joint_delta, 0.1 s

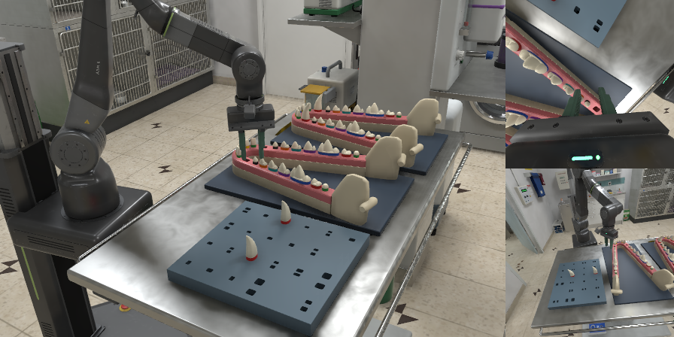R joints -26 26 93 0 61 -91, 479 136 978, 0 1 -100, -89 -45 0, 33. Torso joints 428. Base. Camera 907 -880 1494, -35 82 -45, 93 37 -5

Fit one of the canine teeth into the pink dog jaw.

R564533455494514544500 B500500500
